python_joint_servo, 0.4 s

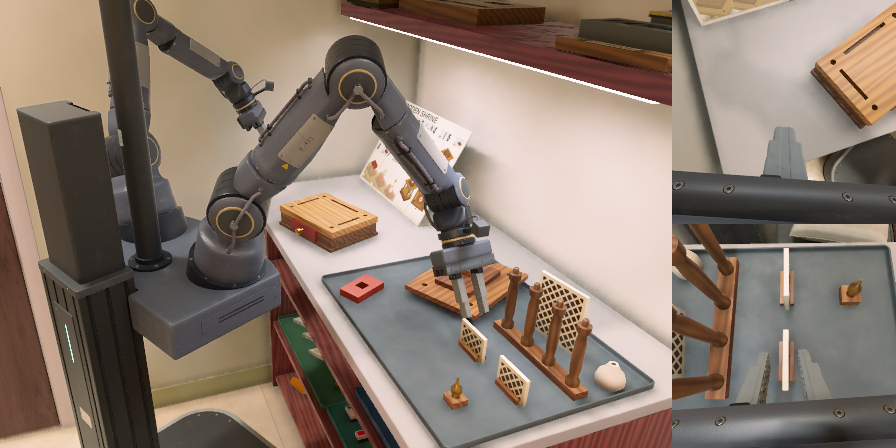R joints 47 23 7 106 108 -49 121, 297 -584 99, -19 -49 -85, -93 36 0, 29. L joints 13 23 2 99 9 38 109, 528 245 187, 36 -36 -86, -76 -65 -4, 0. Torso joints 540. Base. Camera -566 -1025 707, 67 61 -42, 68 -73 1
right.servo_j([0.828, 0.408, 0.116, 1.857, 1.889, -0.854, 2.117])
right.gripper.move(0.029)
left.servo_j([0.231, 0.399, 0.040, 1.735, 0.151, 0.662, 1.904])
left.gripper.move(0.000)
torso.move(0.540)
base.move(0.000, 0.000, 0.000)

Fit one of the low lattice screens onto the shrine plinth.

right.servo_j([0.838, 0.444, 0.105, 1.804, 1.932, -0.881, 2.136])
